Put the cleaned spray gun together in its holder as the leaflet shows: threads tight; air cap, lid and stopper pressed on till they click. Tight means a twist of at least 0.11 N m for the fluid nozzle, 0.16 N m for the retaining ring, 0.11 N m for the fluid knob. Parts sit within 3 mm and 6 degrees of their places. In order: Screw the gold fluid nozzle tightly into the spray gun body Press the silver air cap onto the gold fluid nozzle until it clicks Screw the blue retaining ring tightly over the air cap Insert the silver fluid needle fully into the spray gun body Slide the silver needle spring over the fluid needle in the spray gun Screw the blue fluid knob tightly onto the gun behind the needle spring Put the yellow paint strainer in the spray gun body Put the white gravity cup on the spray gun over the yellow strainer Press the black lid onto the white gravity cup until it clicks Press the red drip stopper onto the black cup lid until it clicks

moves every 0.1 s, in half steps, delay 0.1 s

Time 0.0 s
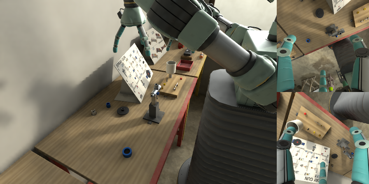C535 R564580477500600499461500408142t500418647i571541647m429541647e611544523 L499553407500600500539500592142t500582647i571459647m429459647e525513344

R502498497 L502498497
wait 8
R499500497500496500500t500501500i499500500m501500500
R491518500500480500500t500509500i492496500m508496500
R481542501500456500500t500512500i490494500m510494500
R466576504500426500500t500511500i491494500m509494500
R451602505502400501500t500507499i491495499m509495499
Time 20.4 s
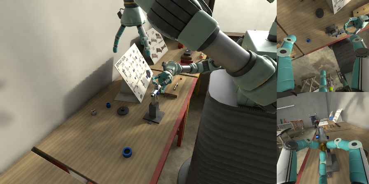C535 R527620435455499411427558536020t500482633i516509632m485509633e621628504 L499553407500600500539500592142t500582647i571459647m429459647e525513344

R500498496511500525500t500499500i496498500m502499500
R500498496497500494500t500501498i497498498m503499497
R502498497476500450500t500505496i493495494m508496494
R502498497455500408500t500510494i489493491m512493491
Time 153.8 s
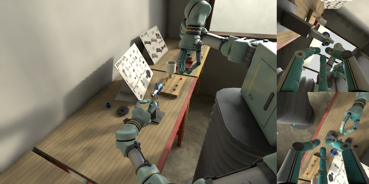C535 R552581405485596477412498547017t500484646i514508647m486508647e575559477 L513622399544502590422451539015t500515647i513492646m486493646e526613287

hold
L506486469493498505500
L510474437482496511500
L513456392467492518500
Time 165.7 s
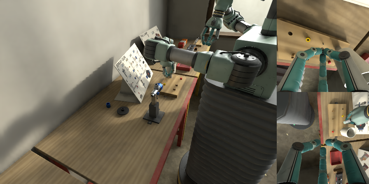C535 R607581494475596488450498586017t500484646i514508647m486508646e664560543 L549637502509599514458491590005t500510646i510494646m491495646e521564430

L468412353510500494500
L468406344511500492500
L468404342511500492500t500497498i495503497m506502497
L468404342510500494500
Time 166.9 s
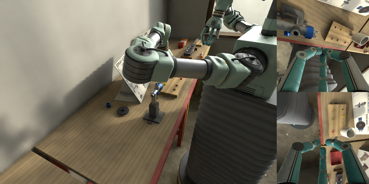C535 R607581494475596488450498586017t500484646i514508647m486508646e664560543 L534597436516594531456478587005t500510646i510495646m491495646e505548354

L487456429505502496500
L494474462
hold
hold
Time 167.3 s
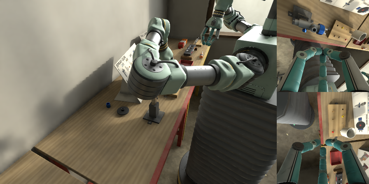C535 R607581494475596488450498586017t500484646i514508647m486508646e664560543 L532591425518592534456477587005t500510646i510495646m491495646e510550337

hold
hold
hold
hold
hold
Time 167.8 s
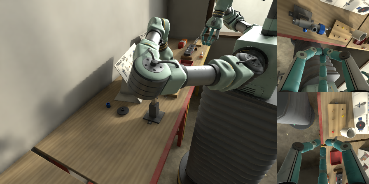C535 R607581494475596488450498586017t500484646i514508647m486508646e664560543 L532590424518592534456477587005t500510646i510495646m491495646e510550336

L503498502
hold
hold
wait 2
B500500501
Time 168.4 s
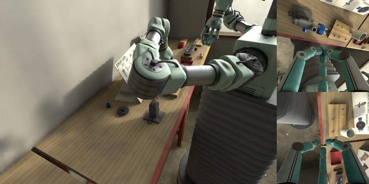C535 R607581494475596488450498586017t500484646i514508647m486508646e664560543 L532590425518592534456477587005t500510646i510495646m491495646e510550337

B500504509
B501511524
L500498496 B502519541
B502525556
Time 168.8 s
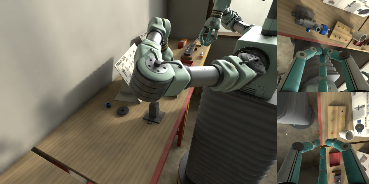C535 R602581492475596487446498584017t500484646i514508647m486508646e659560542 L531590420517593534453477585005t500510646i510495646m491495646e510550332

L492500489 B501531567
B501534573
B501534574
B501531570
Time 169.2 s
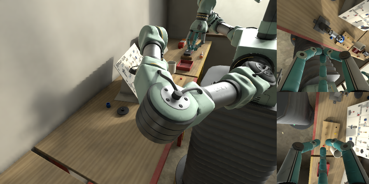C535 R577581474479596483432498573017t500484646i514508647m486508646e626560536 L520590390511592537437477575005t500510646i510495646m491495646e517550303

B501527561
B501521547
B501514531
B501506515
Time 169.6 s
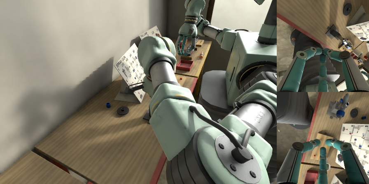C535 R560581456481596480421498561017t500484646i514508647m486508646e597560524 L517590364504592539427477564005t500510646i510495646m491495646e528549276

B503505513
B505509524
B509517542
B511523557
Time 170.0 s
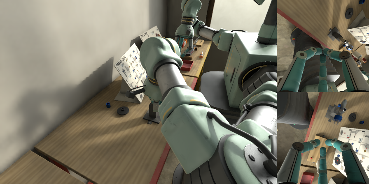C535 R555581453482596478418498557017t500484646i514508647m486508646e588560521 L517590358502593538423477560005t500510646i510495646m491495646e532549269

B513528568
B514531574
B514531574
B513528568
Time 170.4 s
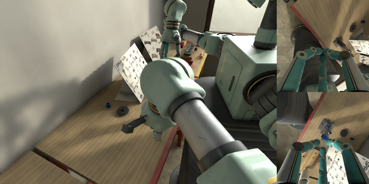C535 R534581427487596476408498540017t500484646i514508647m486508646e556560504 L515591328495592538413477544005t500510646i510495646m491495646e546550247

B511523558
B508517544
B505511528
hold
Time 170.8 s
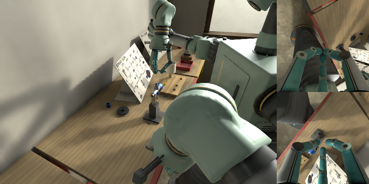C535 R522581407491596474403498526017t500484646i514508647m486508646e530560484 L518590306489592537408477531005t500510646i510495646m491495646e563549229

hold
hold
hold
hold
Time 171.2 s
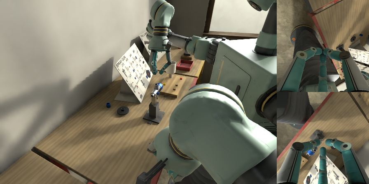C535 R522581407491596474403498525017t500484646i514508647m486508646e527560482 L519590305489592537407477530005t500510646i510495646m491495646e565549227

hold
L501472503508498493500t500495498i492505496m509504495
L499450518519496487500t500492497i489507494m512505493
L495454562532494476500m512506493
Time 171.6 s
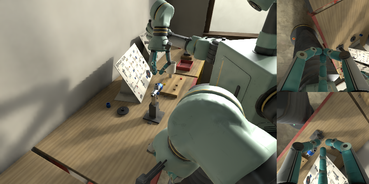C535 R521581406491596474403498525017t500484646i514508647m486508646e527560481 L518589305490592538407478529005t500510646i510495646m491495646e565550227

L490482607541494468500
L485518641548492460500t500493496i490505494m510505494
L482542658550492457500t500494497i491504495m509504495e396542549
L482558662552492453500t500495498i492504496m508504496e392562556
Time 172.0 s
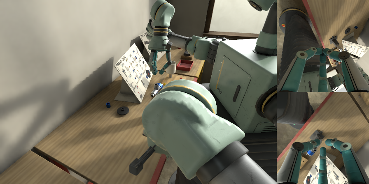C535 R522581406491596474403498525017t500484646i514508647m486508646e527560481 L517586320502583555403487523004t500510646i510495646m492495646e557550230

L483566665550492452500t500496498m508503496e389578566
L486572664549494450500m507503496e390598573
L486574664549496450500i493503497e393612584
L486576664547498449500m506503497e402632596
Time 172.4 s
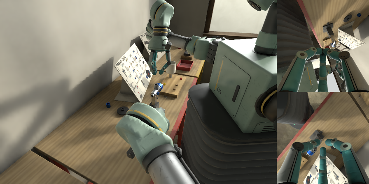C535 R521581406491596474403498525017t500484646i514508647m486508646e527560481 L514595344519564574402507519005t500510646i510495646m492495646e541559239

L484578663546500448500e410648610
L483578665544502447500t500496498i493504496e420656625
L485578666544502447500
L486580667542506446500
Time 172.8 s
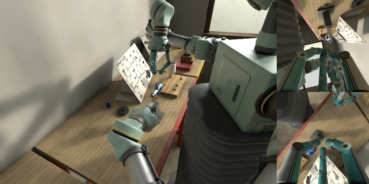C535 R521581406491596474403498525017t500484646i514508647m486508646e527560481 L511606369533539586407528523005t500510646i510495646m491495646e527578253

L487576662539506446500
L489568641535508453500
L492554615529506461500
L497534574519504474500
